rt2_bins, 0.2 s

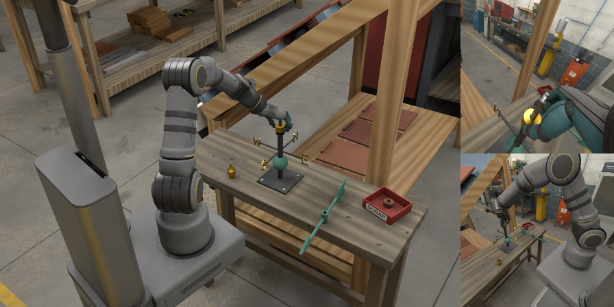R 546 126 962, 36 15 -92, 42 -91 1, 24, tips 13 19 104, 18 55 105, 4 55 105. Base. Camera -363 -721 1758, 51 63 -58, 74 -67 -6

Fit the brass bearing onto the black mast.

0 128 128 127 128 128 128 185 126 114 131 129 138 130 128 134 130 128 128 128
